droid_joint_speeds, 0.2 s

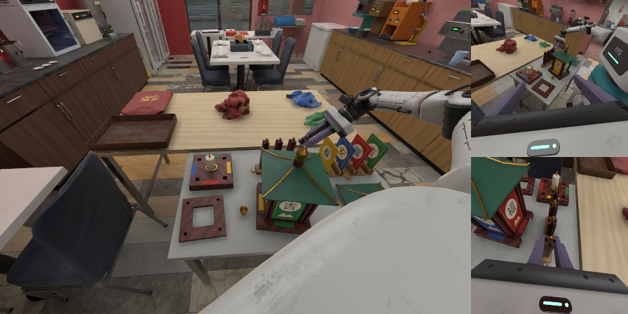R joints 95 79 -125 49 -24 78 -109, 432 -558 164, 33 61 -72, 88 -47 0, 23. L joints 45 65 -13 99 -48 90 -31, 415 236 436, 5 -90 -44, -94 -20 29, 128. Torso joints 396. Base. Head -32 45. Camera 139 -43 607, 60 -37 -71, -53 -85 0

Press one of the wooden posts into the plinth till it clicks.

[0.36, 0.20, 0.11, 0.24, -0.39, 0.10, 0.31, 1.00, 0.00, 0.00, 0.00, 0.00, 0.00, 0.00, 0.00, 0.00, 0.000, 0.000, 0.000, 0.00, 0.00, 0.00]
